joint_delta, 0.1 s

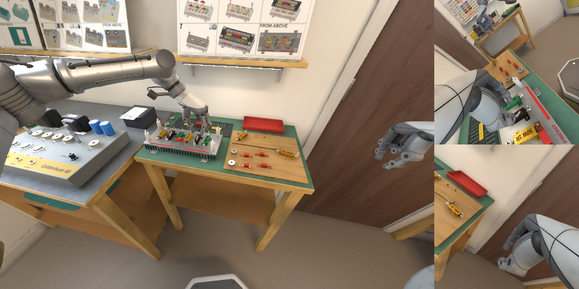R joints 141 138 -113 130 -99 88 -145, 366 -475 137, 0 1 -100, 95 -31 0, 8, tips 16 33 134, 16 68 136, 7 47 80, -11 43 71. L joints 96 49 -77 93 131 -65 -51, 613 31 91, 0 0 -100, 31 95 0, 20, tips 16 -33 134, 25 -68 135, 7 -68 136, -11 -43 71. Torso joints 564. Base. Head -5 41. Camera 138 -9 421, 76 -6 -65, -8 -100 0

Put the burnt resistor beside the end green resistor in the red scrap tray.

R500497501501501501503499t500500500i500500500m500500500r500500500 L499503501503500499499501t500500500r500500499 B500500500
